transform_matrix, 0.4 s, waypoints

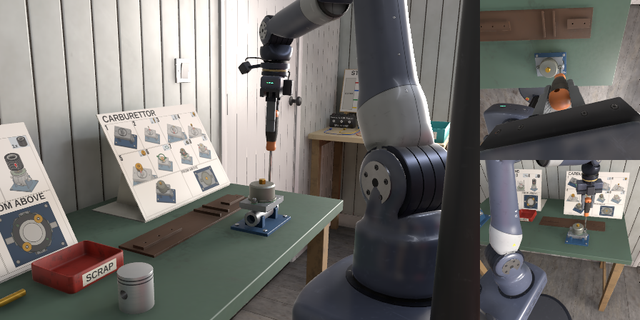R 461 -199 244, 4 1 -100, 43 -90 1, 31. Base. Camera -160 664 382, 63 -75 -21, -77 -64 0
matrix: 0.901 0.432 0.039 0.461 0.432 -0.902 0.009 -0.199 0.038 0.009 -0.999 0.244; gripper: 0.031
base: 0.000 0.000 0.000

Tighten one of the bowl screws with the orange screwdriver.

matrix: 0.182 0.983 0.019 0.463 0.983 -0.182 0.023 -0.200 0.026 0.014 -1.000 0.245; gripper: 0.022
